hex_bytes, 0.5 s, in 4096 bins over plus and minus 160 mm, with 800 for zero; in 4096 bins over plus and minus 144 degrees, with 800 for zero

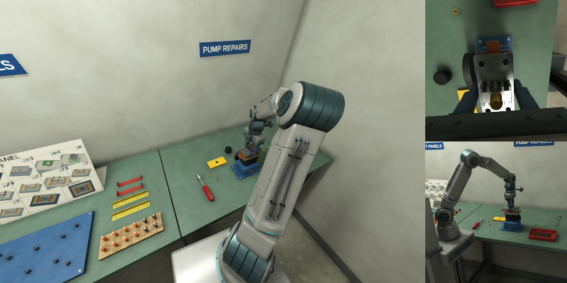R 213 550 569, 0 100 0, 43 0 -90, 58. Base. Head -20 41. Camera 726, 0 66 76, 100 0 0

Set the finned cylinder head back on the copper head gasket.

7FD80189E800800800915800800800800800
